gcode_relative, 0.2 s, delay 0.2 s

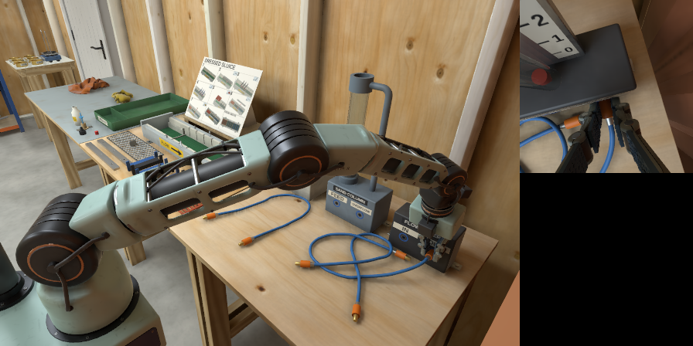R 723 -306 67, 35 0 -94, 0 -100 0, 16. Base. Camera -16 -490 670, 58 64 -50, 74 -67 -2

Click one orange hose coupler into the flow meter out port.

G91 G1 X0.5 Y-0.3 Z0.8 A0.0 B0.0 C-0.3 S30.8
M100 (base) -0.3 0.0 0.0
